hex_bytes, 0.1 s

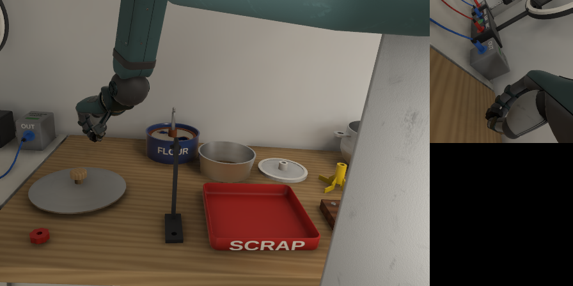R -273 334 839, -6 90 44, -84 -28 46, 9, tips 16 33 124, 23 57 125, 6 57 126. Camera 384, 3 37 93, 100 -9 0

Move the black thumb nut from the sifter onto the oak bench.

7F87C581277C88B90BFFF8008117FB800800800800800800
